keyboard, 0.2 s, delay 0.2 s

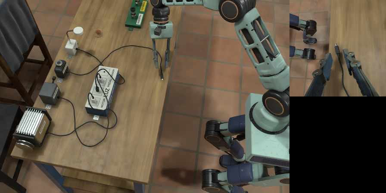R 70 1043 823, 3 86 -51, -100 0 -6, 32. Base. Camera 1107, 0 85 53, 100 1 0

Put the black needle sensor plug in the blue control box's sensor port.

> f9 s6 k2 e1
